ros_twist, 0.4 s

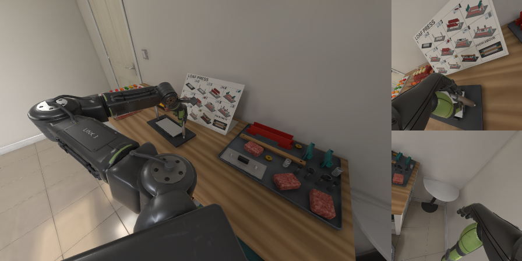R 278 -286 365, 0 0 -100, 100 0 0, 96, tips 15 -12 123, 21 106 124, 4 106 125, -13 107 122, -28 104 102. L 167 642 120, 0 1 -100, -55 -84 0, 8, tips 15 -35 124, 24 -60 125, 6 -57 125, -10 -43 56, -22 -42 51. Base. Head 71 37. Camera 47 83 500, 26 75 -60, 94 -33 0

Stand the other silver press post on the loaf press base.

right_twist: {linear: {x: 0.000, y: 0.000, z: 0.000}, angular: {x: 0.00, y: 0.00, z: 0.00}}
right_gripper: {position: 0.096}
right_thumb: {thumb_x: 0.000, thumb_y: 0.000, thumb_z: 0.000}
right_index: {index_x: 0.000, index_y: 0.000, index_z: 0.000}
right_middle: {middle_x: 0.000, middle_y: 0.000, middle_z: 0.000}
right_ring: {ring_x: 0.000, ring_y: 0.000, ring_z: 0.000}
right_little: {little_x: 0.000, little_y: 0.000, little_z: 0.000}
left_twist: {linear: {x: -0.001, y: 0.001, z: -0.026}, angular: {x: -0.02, y: 0.00, z: 0.00}}
left_gripper: {position: 0.000}
left_thumb: {thumb_x: 0.000, thumb_y: 0.000, thumb_z: 0.000}
left_index: {index_x: 0.000, index_y: 0.000, index_z: 0.000}
left_middle: {middle_x: 0.000, middle_y: 0.000, middle_z: 0.000}
left_ring: {ring_x: 0.000, ring_y: 0.000, ring_z: 0.000}
left_little: {little_x: 0.000, little_y: 0.000, little_z: 0.000}
cmd_vel: {linear: {x: 0.000, y: 0.000}, angular: {z: 0.000}}
head: {pan: 0.00, tilt: 0.00}
